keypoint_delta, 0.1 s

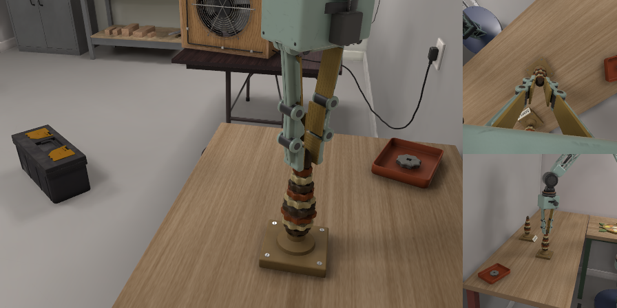R 107 305 550, 0 100 0, 85 0 53, 24. Base. Camera 1323, 0 49 87, 100 0 0

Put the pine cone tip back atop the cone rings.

R500501500499500515501500485
